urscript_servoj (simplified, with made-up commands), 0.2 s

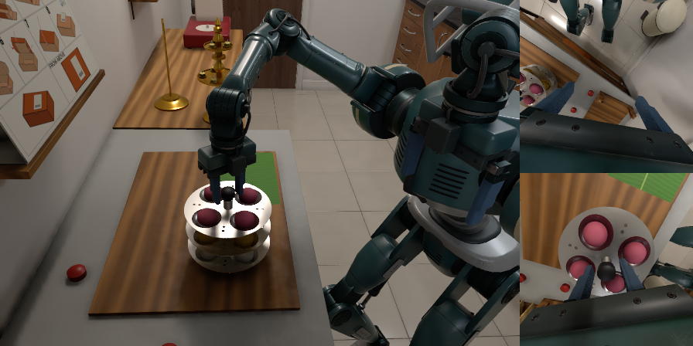R joints 124 32 -123 91 -62 78 129, 494 -174 194, 0 -1 -100, -99 -15 0, 46. L joints 154 42 -110 108 141 -101 63, 308 170 391, 0 0 -100, 0 100 0, 110. Torso joints 317. Base. Camera 740 453 729, -37 -72 -58, -90 44 3
right: servoj([2.1702, 0.5534, -2.1509, 1.5909, -1.0741, 1.3619, 2.2505])
right: rq_move(149)
left: servoj([2.6831, 0.7359, -1.9147, 1.8858, 2.4593, -1.7634, 1.0928])
left: rq_move(0)
set_torso([0.317])
set_base([0.000, 0.000, 0.0000])

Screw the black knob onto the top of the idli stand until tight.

right: servoj([2.1881, 0.5528, -2.1390, 1.5792, -1.0597, 1.3889, 2.2438])
left: servoj([2.6833, 0.7365, -1.9148, 1.8873, 2.4591, -1.7627, 1.0933])
set_base([0.000, 0.000, -0.0001])
